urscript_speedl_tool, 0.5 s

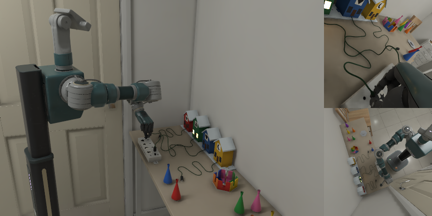R -64 763 1515, -1 100 -8, 67 -5 -74, 1, tips 16 36 123, 16 59 125, 7 45 63, -10 43 56, -22 42 51. Base. Camera 829, 1 37 93, 100 -3 0

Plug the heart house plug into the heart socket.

speedl(in_tool([-0.004, 0.004, -0.019, -0.03, 0.68, 0.14]), a=5)
rq_move(255)
set_thumb([0.000, 0.000, 0.000])
set_index([0.000, 0.000, 0.000])
set_middle([0.000, 0.000, 0.000])
set_ring([0.000, 0.000, 0.000])
set_little([0.000, 0.000, 0.000])
set_base([0.000, 0.000, 0.000])
